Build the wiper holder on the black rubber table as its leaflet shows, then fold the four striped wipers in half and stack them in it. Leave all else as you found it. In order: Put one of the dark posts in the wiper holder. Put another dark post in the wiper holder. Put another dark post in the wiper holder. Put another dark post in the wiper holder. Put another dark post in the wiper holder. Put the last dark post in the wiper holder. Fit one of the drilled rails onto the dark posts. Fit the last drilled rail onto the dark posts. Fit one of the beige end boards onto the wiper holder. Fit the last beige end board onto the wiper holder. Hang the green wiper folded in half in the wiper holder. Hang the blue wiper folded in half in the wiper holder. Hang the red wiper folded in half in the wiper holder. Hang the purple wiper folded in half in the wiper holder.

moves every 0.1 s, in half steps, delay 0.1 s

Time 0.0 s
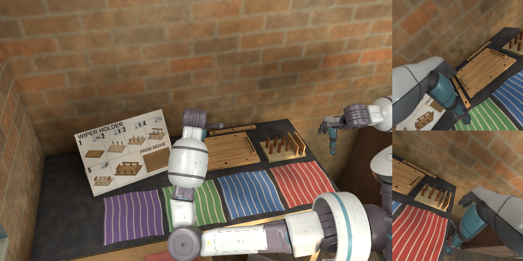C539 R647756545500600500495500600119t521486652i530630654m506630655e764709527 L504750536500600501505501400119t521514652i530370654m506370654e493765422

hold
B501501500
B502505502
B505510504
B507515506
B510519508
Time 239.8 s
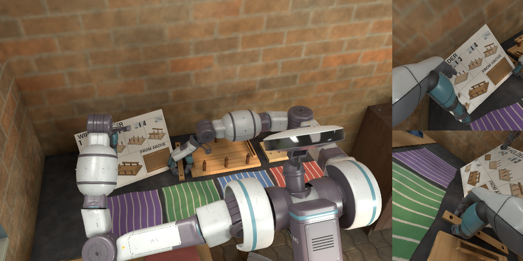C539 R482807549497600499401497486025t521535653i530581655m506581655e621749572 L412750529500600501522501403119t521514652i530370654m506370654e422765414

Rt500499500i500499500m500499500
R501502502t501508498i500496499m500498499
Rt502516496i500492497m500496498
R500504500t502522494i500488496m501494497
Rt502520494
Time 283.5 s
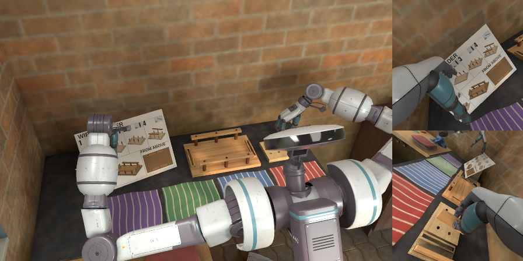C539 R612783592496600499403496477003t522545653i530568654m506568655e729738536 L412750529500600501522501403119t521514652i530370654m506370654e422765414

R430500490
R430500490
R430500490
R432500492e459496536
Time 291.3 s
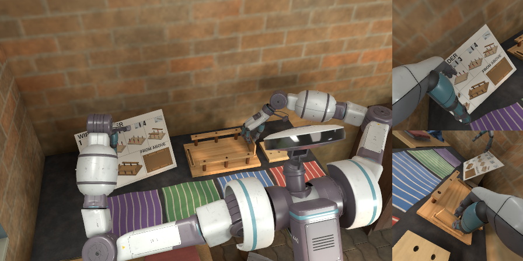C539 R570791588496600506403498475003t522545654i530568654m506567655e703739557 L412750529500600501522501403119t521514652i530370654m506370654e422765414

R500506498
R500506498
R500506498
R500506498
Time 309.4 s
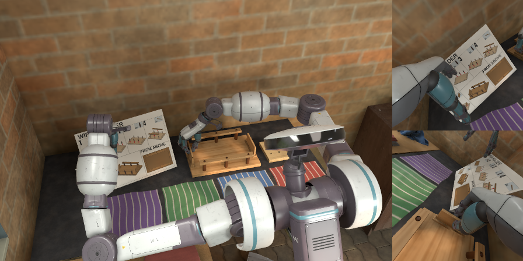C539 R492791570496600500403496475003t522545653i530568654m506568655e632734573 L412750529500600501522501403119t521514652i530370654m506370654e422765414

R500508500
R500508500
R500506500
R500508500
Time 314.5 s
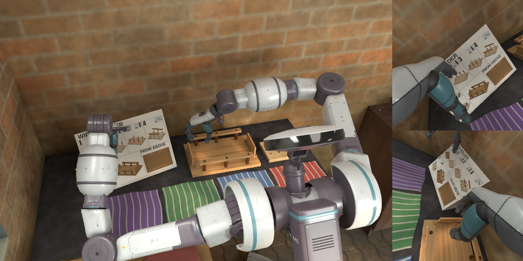C539 R504768563500600500404500529052t521522653i530594655m506594655e644704569 L412750529500600501522501403119t521514652i530370654m506370654e422765414

hold
R500500500 B497500501
B488500504
B474500508
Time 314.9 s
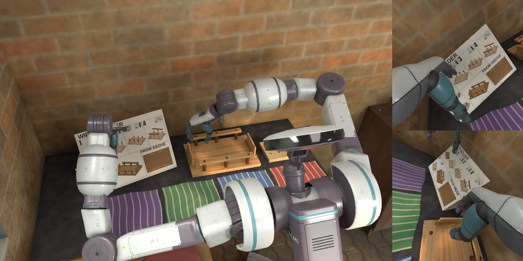C539 R504768563500600500404500528052t521522653i530594655m506594655e644704569 L412750528500600500523500403119t521514652i530370654m506370654e422765414

B460500512
B448499516
B439499519
B434499520
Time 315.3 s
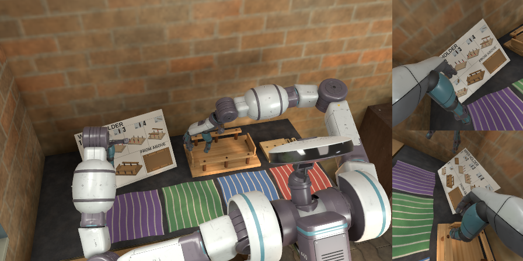C539 R502768543500600500403500525052t521522653i530594655m506594655e643704557 L412750505500600500526500403119t521514652i530370654m506370654e426765395

B432499520
B434498520
B438498519
B446499517
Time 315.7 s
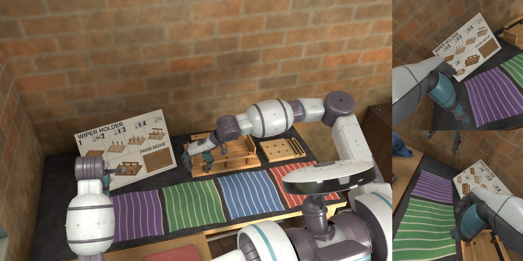C539 R502768511500600500402500519052t521522653i530594655m506594655e642704533 L414750468500600501532501405119t521514652i530370654m506370654e434765359

R501502504 B456500514
B469500510
B483500505
hold
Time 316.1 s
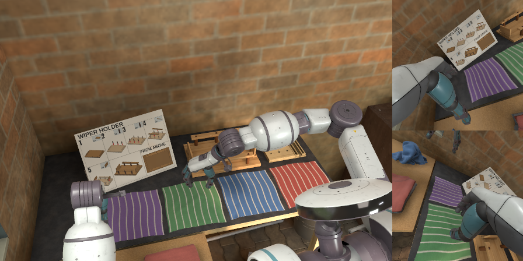C539 R503767491500600500401500516052t521522653i530594655m506594655e641704517 L417750445500600501535501406119t521514652i530370654m506370654e441766334

hold
hold
hold
hold
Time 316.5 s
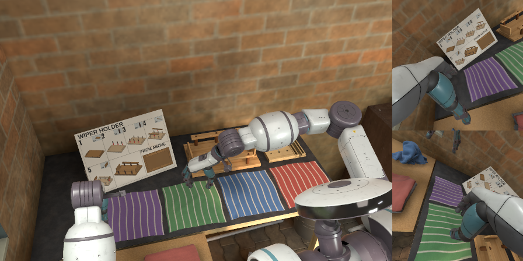C539 R503768492500600500401500516052t521522653i530594655m506594655e642704516 L416750446500600500535500406119t521514652i530370654m506370654e442765333

hold
hold
hold
hold
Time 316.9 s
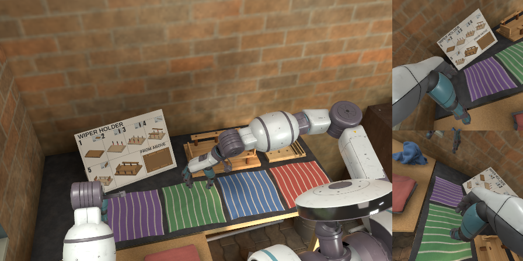C539 R503768491500600500401500516052t521522653i530594655m506594655e642704516 L417750445500600501535501406119t521514652i530370654m506370654e442765333

hold
R502502501500504500500 L507504505t500499500i500501500m500502500
R505504504500508500500 L515510512500502500500t500495501i500505501m500505500
R508508507500512500500 L524516522500504500500t500492501i500508501m500509500
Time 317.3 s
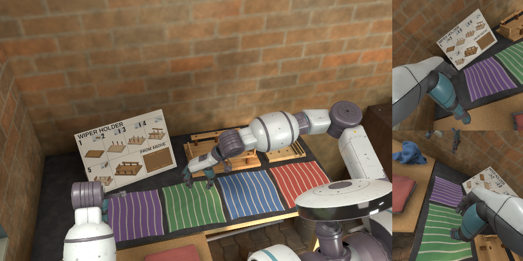C539 R504768491500600500402500518052t521522653i530594655m506594655e642704515 L417751446500600501535501406119t521513652i530371654m506371654e442765333

R509510510500516500500 L530520528500504500500t500490501i500510501m500510500
R511514511500520500500 L539524534500506500500t500489500i500510500m500511500
R512516513500522500500 L544528538500506500500t500489500i500510500m500511500
R514516514500524500500e503490497 L547530541500506500500t500489500i500510500m500511500
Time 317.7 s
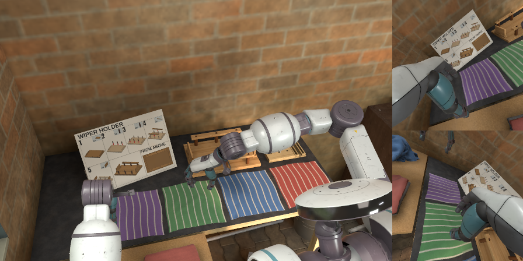C539 R505770493500600500404500529052t521522653i530594655m506594655e643703515 L424755452500600500531500405096t522500653i530384655m506383654e441764333

R514516514502524501500e503490497 L548530542502506501500t500489500i500511500m500511500
R513516511502524501500e501488496 L547530541503506499500t500489500i500511500m500511500
R513518511500524500500 L547530541503506499500t500489500i500510500m500511500
R513514511500524500500 L544530542501506498500t500490500i500510500m500511500
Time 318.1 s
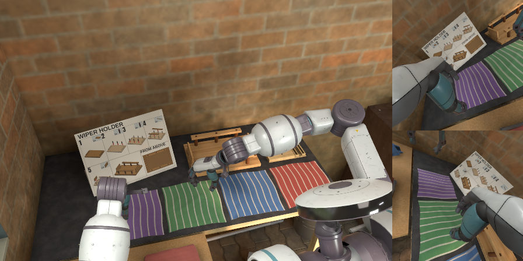C539 R508774496499600500411499545052t521522653i530594655m506594655e644702515 L434761460500600500528500404070t522487653i530397655m506397654e440759333

R514516514500524500500 L545528540500506500500t500498500i500502500m500501500e492434499
R513514511501520498500 L537524533502506501500t500488499i500508499m500504499e495432492
R510510508501514498500 L529518526503504499500t500501500i500502500m500502500e496464499
R505506504502512501500 L522514521503504499500t500498500
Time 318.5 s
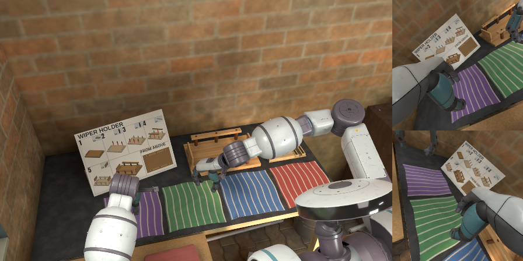C539 R511777498500600500418500558052t521522653i530594655m506594655e644701515 L442767467499600500524500403053t522478653i530405654m506403654e439746333

R504506506502512501500 L522512526503504499500t500494499i500505499m500503500
R507512509500516500500 L531522531500504500500t500499500i501500500m500501500
R512516513500520500500 L541528539500506500500i500499500
R514516514500524500500e494494498 L548530544500506500500t500504501
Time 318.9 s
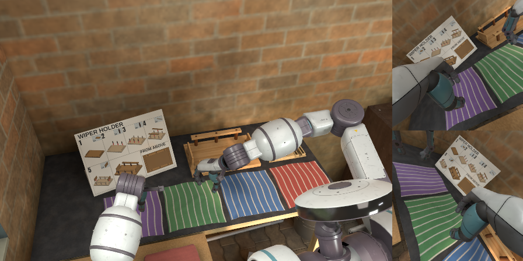C539 R512778500499600500425499566052t521522653i530594655m506594655e643702515 L447770472500600501521501402047t522475653i530408654m506406654e438753339

R515516512500524500500 L548528544500506500500m500499500
R513514511501524498500 L547528541500506500500t500501500
R513518511501524498500 L547530541500508500500
R512516513500524500500 L547530541500508500500
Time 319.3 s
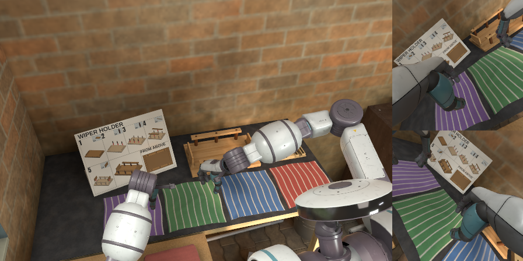C539 R515781502500600500437499578052t521522653i530594655m506594655e642701515 L457776481500600501517501401052t521478653i530406655m506406654e438766351

R512518513500524500500 L547530541502506501500
R515516512500524500500e488498498 L547530541502506501500
R513516511501524498500 L547528541500506500500
R513514511503522499500 L542528537500506500500
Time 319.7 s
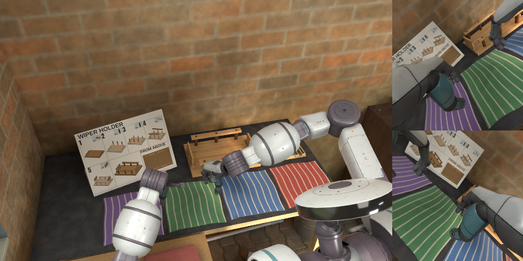C539 R518785505499600500451499587052t521522653i530594655m506594655e640702515 L466782489500600501512501401052t521478653i530406655m506405654e440775362

R511514511502520501500 L539526534500506500500
R508510507500514500500 L529518526
R505506504500510500500 L521512518
R503504503 L510506508
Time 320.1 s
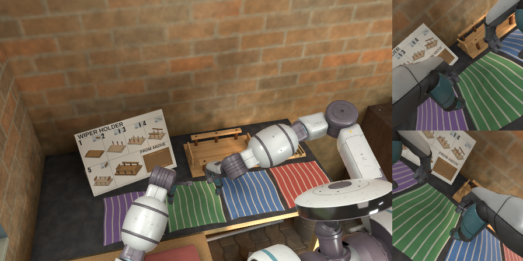C539 R520787507499600501463499593052t521522653i530594655m506594655e638703515 L473787496500600500509500400052t521478653i530406655m506405654e443782372

hold
R500500500
L500500500500502500500
hold
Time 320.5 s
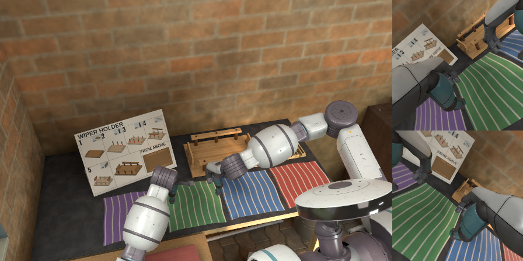C539 R520788507499600501464499593052t521522653i530594655m506594655e638703515 L474788496500600501509501400052t521478653i530406655m506405654e443782372

hold
Le494486493
Le486464486
Le480448480
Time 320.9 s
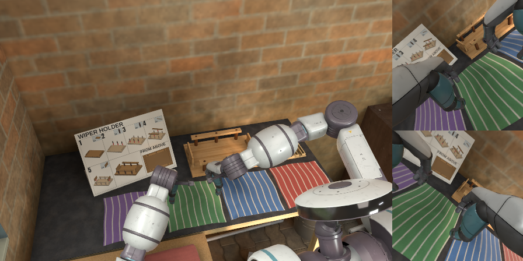C539 R520788507499600501463499593052t521522653i530594655m506594655e638703515 L474788496500600500508500400052t521478653i530406655m506405654e443781372

Le481446478
Le484446481
Le485446484
Le487450484
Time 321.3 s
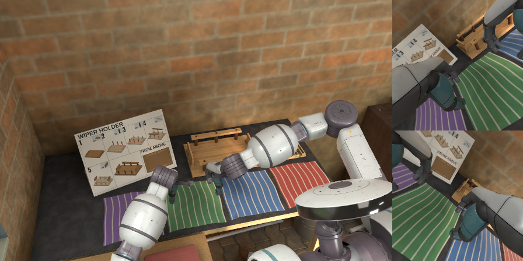C539 R520787507499600501463499593052t521522653i530594655m506594655e638703515 L474788496500600500509500400052t521478653i530406655m506405654e439771369

Le489454485
Le490458486
Le492460488
Le492458488
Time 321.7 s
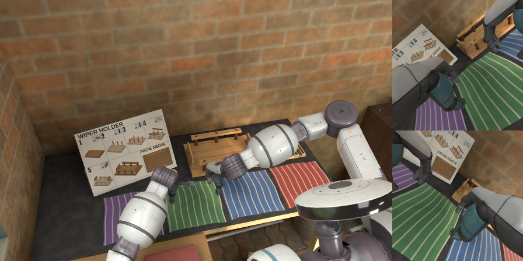C539 R520788507499600501463499593052t521522653i530594655m506594655e638703515 L474788496500600501509501400052t521478653i530406655m506405654e436759366

Le494462493
Le495466492
Le496468494
L498500499e495466490
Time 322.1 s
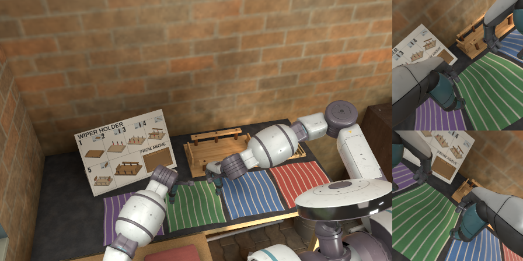C539 R520788507499600501463499593052t521522653i530594655m506594655e638703515 L474788496500600501509501400052t521478653i530406655m506405654e435754365

Le496468492
Le498472495
Le498474495
Le498472495
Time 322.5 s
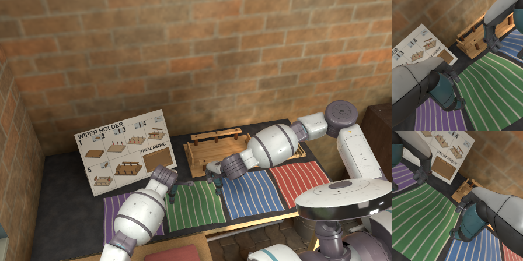C539 R520788507499600501463499593052t521522653i530594655m506594655e638703515 L474788496500600501508501400052t521478653i530406655m506405654e435747364

Le498470495
Le499472497
Le499472497
Le500472500
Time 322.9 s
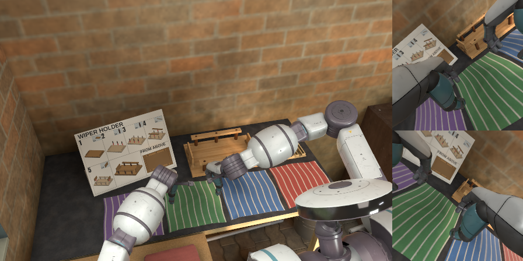C539 R520787507499600501463499593052t521522653i530594655m506594655e638703515 L474788496500600501509501400052t521478653i530406655m506405654e434742363

Le500474496
Le500474496
L499500497e500474496
Le500476496
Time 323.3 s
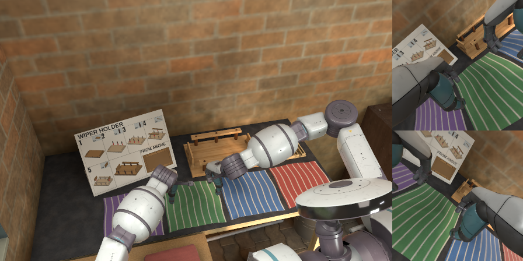C539 R520788507499600501463499593052t521522653i530594655m506594655e638702515 L474788496500600501508501400052t521478653i530406655m506405654e434736363

Le500474500
Le500472500
Re500500500 Le502474501
hold
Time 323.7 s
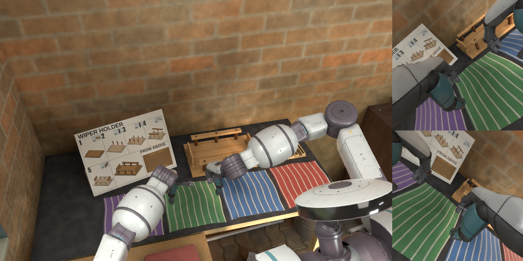C539 R520787507499600501463499593052t521522653i530594655m506594655e638703515 L474788496500600501508501400052t521478653i530406655m506405654e435731362

hold
hold
hold
R500508500 L500508500
R500516500500502500500 L499516502
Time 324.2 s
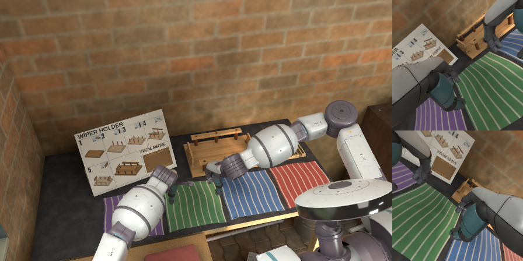C539 R520788507499600501463499593052t521522653i530594655m506594655e638703515 L474788496500600501508501400052t521478653i530406655m506405654e435729362

R500528500 L499528502
R500536500e490516503 L499536502
R500546500e488522504 L499546502
R500550500e490522505 L499550502502498501500
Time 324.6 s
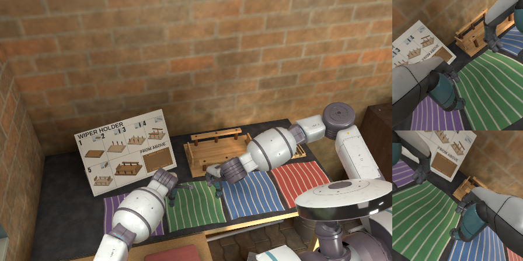C539 R520794507500600501464499593052t521522653i530594655m506594655e637706515 L474794497500600501508501400052t521478653i530406655m506405654e435730363

R499548502 L499548502
R501544503 L500544500
R499530502 L499530502
R501522498 L500524500
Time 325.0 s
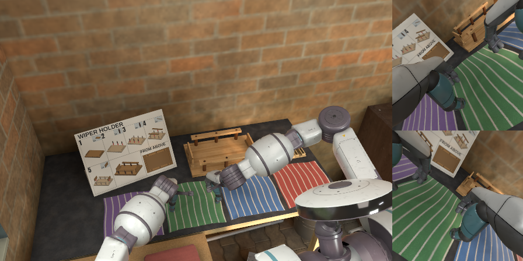C539 R520803507500600501464499593052t521522653i530594655m506594655e635711516 L474803497500600501509501400052t521478653i530406655m506405654e435733364

R501510498
R500504500 L500504500
hold
hold
hold
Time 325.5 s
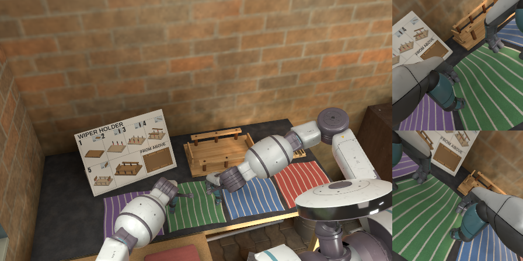C539 R520805507499600501464499593052t521522653i530594655m506594655e635713517 L474805497500600501509501400052t521478653i530406655m506405654e434734364

L500502500
R500504500 L500504500
R500506500 L500506500
R500508500 L500506500
R500506500 L500508500
